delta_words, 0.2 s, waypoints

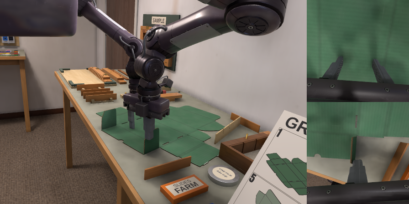R 9 326 678, 6 100 6, 82 -1 -57, 0. L -29 378 888, 10 99 -9, -69 0 -72, 65. Base. Camera 394, 2 31 95, 100 -7 0

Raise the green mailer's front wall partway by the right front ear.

R left 12 down 14 near 23 tipaway 0 L down 12 tipaway 0 open 1
